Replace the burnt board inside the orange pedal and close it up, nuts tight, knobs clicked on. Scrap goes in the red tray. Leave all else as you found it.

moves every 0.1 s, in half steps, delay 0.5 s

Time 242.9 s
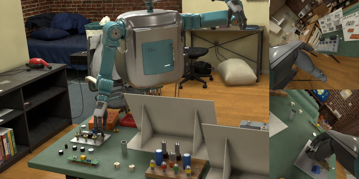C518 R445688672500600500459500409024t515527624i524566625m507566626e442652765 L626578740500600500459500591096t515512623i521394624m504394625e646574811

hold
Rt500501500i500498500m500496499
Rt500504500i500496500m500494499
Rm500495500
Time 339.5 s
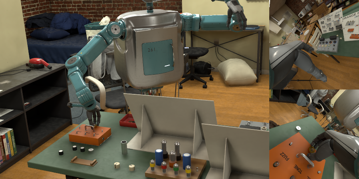C518 R434686686500600500530500595030t515524625i524569626m506569625e412617725 L626578740500600500459500591096t515512623i521394624m504394625e645582803

R499502502500578500500e465484531
R499500502500596500500t502512497i499494499m500496499
R499500502500600500500
R500502500498600499500t504512497
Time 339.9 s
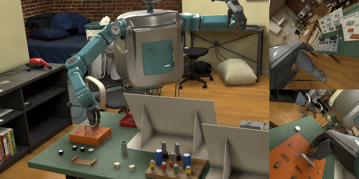C518 R434686686499600500534500594021t515529625i524564626m506564625e411617725 L626578740500600500459500591096t515512623i521394624m504394625e645582803

R500502500498598499500
R499502502498596499500
R499502502498596499500
R499502502500596500500
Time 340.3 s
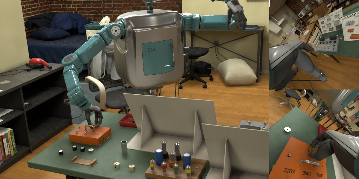C518 R433686686499600500579501561019t513530624i524564625m506564625e402613734 L626578740500600500459500591096t515512623i521394624m504394625e645582803

R497502501500594500500
R497502501499580502500
R499502502497564501500e489474519
R501502503498556499500e496508537
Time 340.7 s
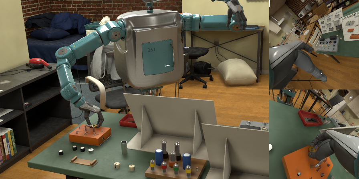C518 R433686686499600500600501493018t514530624i524563625m506564625e393604747 L626578740500600500459500591096t515512623i521394624m504394625e645582803

R502502501498548499500e506548556
R500500500500530500500t504510497i498494498m500495498
hold
hold
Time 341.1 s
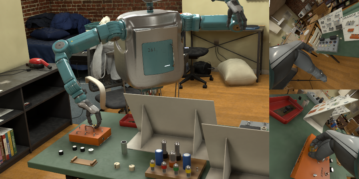C518 R433686687499600501577502436018t515531624i525564625m506564625e389597754 L626578740500600500459500591096t515512623i521394624m504394625e645582803

hold
R500500500499498502500t502508498i499495499m500497499
R500498500499496502500t500502500i500499500m500499500
R500492500500492500500t500499500i500501500m500501500e496490498
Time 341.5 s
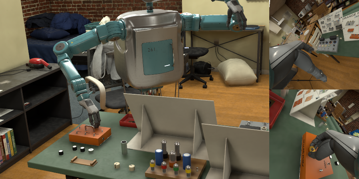C518 R433686687500600500556500417018t515531624i524564626m506564625e390604762 L626578740500600500459500591096t515512623i521394624m504394625e645582803

R500486500500488500500t500499500i500501500m500501500e496490498
R500482500500478500500t500498500i500501500m500502500e499496497
R500484500500464500500t500497500i500502500m500503500e503506495
R498490499502446501500t500495500i500504500m500504500e508522489
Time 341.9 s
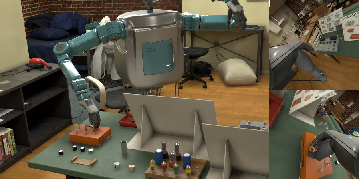C518 R433686687499600500556501417019t516530624i524564625m506564625e390604762 L626578740500600500459500591096t515512623i521394624m504394625e645582803

R498498499502430501500e514530474
R501500498501416498500
R504500497501406498500
R501500498500402500500
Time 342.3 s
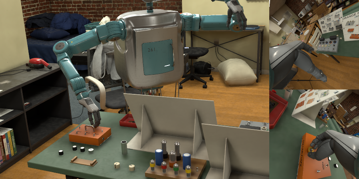C518 R433683687499600500567501425022t515529624i524566626m506566625e390603761 L626578740500600500459500591096t515512623i521394624m504394625e645582803

R499498497500400500500
R498498499500400500500
R500498500500400500500
R502500501502400501500
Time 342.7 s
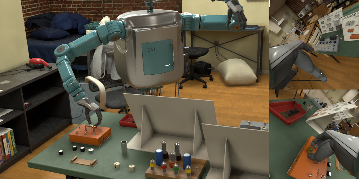C518 R433683687499600501596501471030t515524624i524570626m506569625e393608751 L626578740500600500459500591096t515512623i521394624m504394625e645582803

R501502498501400503500
R501506498499414502500
R503514499499438502500
R502518501501460503500
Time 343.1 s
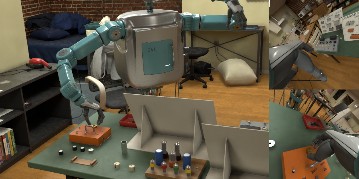C518 R433683686500600500590500543031t515524624i524570626m506569625e401611735 L626578740500600500459500591096t515512623i521394624m504394625e645582803

R500516500502476501500
R501512498500488500500
hold
R500502500
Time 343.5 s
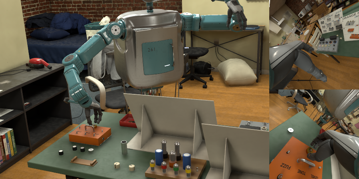C518 R433683686500600500544500590031t515524624i524570626m506569625e410616726 L626578740500600500459500591096t515512623i521394624m504394625e645582803

hold
hold
R500500500500502500500t500506500i500494500m501495500
hold
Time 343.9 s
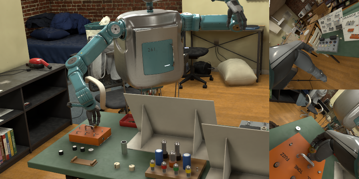C518 R434686686500600501530500596030t515524624i524570626m506569625e412617725 L626578740500600500459500591096t515512623i521394624m504394625e645582803

R500502500500504500500i499499500m500495500
R500502500500504500500t500501500i499498500m500499500
R500502500500504500500t500504499i499497499m500498499
R500502500500512500500t501509497i499493498m500497498
R499502502500546500500t501511497m500495498
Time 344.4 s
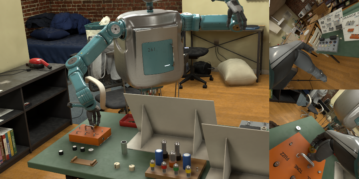C518 R434686686499600500530500595026t515527624i524568626m506567625e412617725 L626578740500600500459500591096t515512623i521394624m504394625e645582803

R499502502500580500500e464486533
R499500502500596500500t502511498i500494499
R499500502498598499500
R497500501498598499500t504511497i499495499
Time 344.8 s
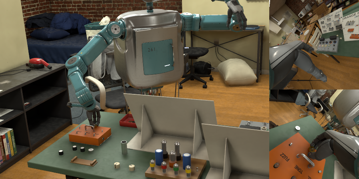C518 R434686686499600500534500594021t515529624i524565626m507564625e412617725 L626578740500600500459500591096t515512623i521394624m504394625e645582803

R497502501500600500500
R499502502500600500500
R499502502498600499500
R499502502498600499500
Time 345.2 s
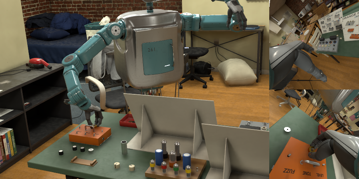C518 R434686686499600500574501568019t513530624i524564625m507563625e406615731 L626578740500600500459500591096t515512623i521394624m504394625e645582803

R497502501500596500500
R499502502499582502500
R501502503497568501500e488476526
R501502503498558499500e501528553
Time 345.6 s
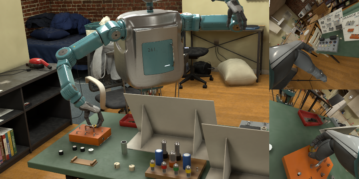C518 R433686686499600501600501492019t514530624i524564625m507564625e393606747 L626578740500600500459500591096t515512623i521394624m504394625e645582803

R499500502498544499500
hold
Rt504510497i499494498m499495498
R500500500500500500500
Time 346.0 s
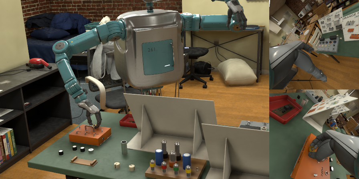C518 R433686686498600501575502433019t514530624i524564625m507564625e389599756 L626578740500600500459500591096t515512623i521394624m504394625e645582803

Rt504506499i499495499m499497499
Ri499496499
Rt501503500i500498500m500499500
R502500501500498500500t499500500i500500499m501500500
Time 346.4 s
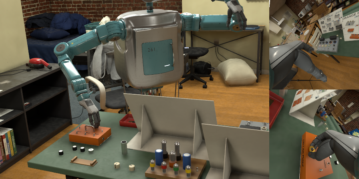C518 R433686687499600500556500417019t514530624i524564625m507564625e390605763 L626578740500600500459500591096t515512623i521394624m504394625e645582803

R502496501500494500500t499499500i500501500m500501500e498496499
R499488502502490501500i500502500m500502500e498494499
R500482500500482500500t500498499i500502500m500502499e499496497
R500482500500470500500t500497500i500503500m500503500e501502498
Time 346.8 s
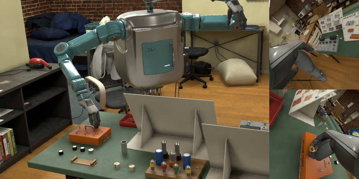C518 R433686687500600500556500417019t515530624i524565625m506564625e390605763 L626578740500600500459500591096t515512623i521394624m504394625e645582803

R500490500502452501500t501496500m500504500e502504483
R498496499502432501500e504498459
R499500497500418500500
R502498496501408498500t500499500
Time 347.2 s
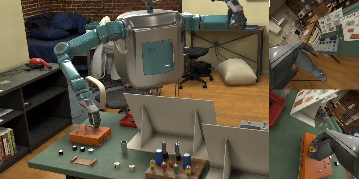C518 R433684687499600500560501420022t514529624i524567625m506565625e390604762 L626578740500600500459500591096t515512623i521394624m504394625e645582803

R501498498501404498500
R499498497500406500500
R500500500500408500500
R500500500500404500500
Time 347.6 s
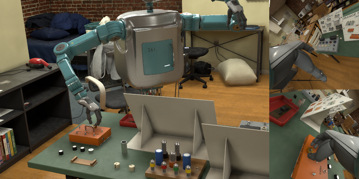C518 R433683687499600501587501451029t515525624i524569625m506569625e391605755 L626578740500600500459500591096t515512623i521394624m504394625e645582803

R501500498500402500500
R501500498501400503500
R503502499501404503500
R503508499500426500500
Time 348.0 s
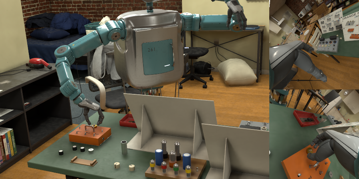C518 R433683686500600500598500518030t515524624i524569625m506570625e397608740 L626578740500600500459500591096t515512623i521394624m504394625e645582803

R503516499500450500500
R500520500499470502500
R500516500499484502500
R500508500500492500500
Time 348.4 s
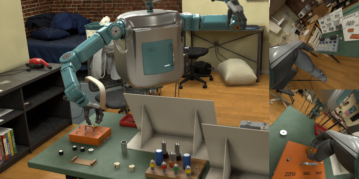C518 R433683686500600500562500579030t515524624i524569625m506570625e407614728 L626578740500600500459500591096t515512623i521394624m504394625e645582803

hold
Rt500499500
hold
Rt500502500i500497500m500498500
